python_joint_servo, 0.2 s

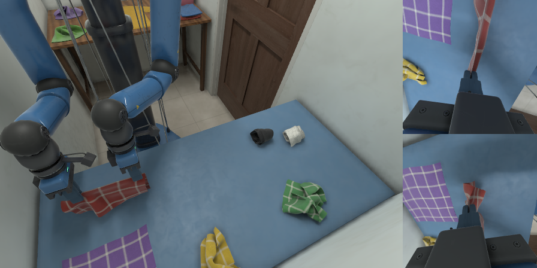R joints -4 3 112 0 -103 90, 490 -190 888, 22 1 -98, -97 -7 -22, 2. L joints -35 13 100 -8 -102 -54, 478 -23 889, 22 1 -97, -97 -7 -22, 2. Torso joints 699. Base. Camera 786 62 1444, -57 22 -79, 33 94 2
right.servo_j([-0.065, 0.061, 1.954, -0.006, -1.794, 1.565])
right.gripper.move(0.002)
left.servo_j([-0.606, 0.223, 1.746, -0.140, -1.788, -0.937])
left.gripper.move(0.002)
torso.move(0.699)
base.move(0.000, 0.000, 0.000)

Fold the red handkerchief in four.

right.servo_j([-0.066, -0.001, 1.972, -0.008, -1.716, 1.566])
right.gripper.move(0.000)
left.servo_j([-0.628, 0.180, 1.752, -0.160, -1.744, -0.915])
left.gripper.move(0.004)
